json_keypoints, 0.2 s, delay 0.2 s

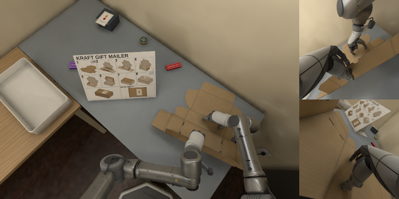R 746 -91 18, 0 0 -100, 19 98 0, 53, tips 11 3 134, 16 97 136, 7 47 80, -11 44 71. L 585 -23 129, 6 0 -100, -100 1 -6, 0, tips 18 -42 122, 21 -58 123, 7 -49 68, -11 -47 60. Base. Camera 394 119 1026, 32 16 -93, 42 -91 -2
{"right": {"points": [745.4, -91.3, 138.0, 739.2, -126.8, 17.9, 752.8, -54.8, 18.2], "thumb": [10.7, 2.8, 134.1], "index": [16.2, 97.4, 135.5], "middle": [7.0, 47.0, 80.4], "ring": [-10.7, 43.9, 70.8]}, "left": {"points": [577.4, -23.0, 249.1, 574.9, -23.1, 128.8, 594.9, -23.3, 130.0], "thumb": [18.3, -41.9, 122.0], "index": [20.9, -57.8, 122.7], "middle": [6.6, -48.9, 67.9], "ring": [-10.8, -47.0, 60.1]}, "base": [0.0, 0.0, 0.000]}

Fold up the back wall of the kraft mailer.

{"right": {"points": [744.2, -92.4, 128.7, 737.6, -128.4, 8.6, 751.2, -55.8, 8.9], "thumb": [11.0, 3.3, 133.6], "index": [15.2, 100.5, 135.5], "middle": [7.0, 47.0, 80.5], "ring": [-10.7, 43.9, 70.9]}, "left": {"points": [643.3, -24.6, 278.0, 623.7, -24.5, 159.2, 643.7, -24.8, 157.6], "thumb": [18.5, -52.8, 117.3], "index": [21.7, -49.0, 117.6], "middle": [6.6, -49.0, 68.5], "ring": [-10.8, -47.0, 60.0]}, "base": [0.2, 0.1, 0.000]}
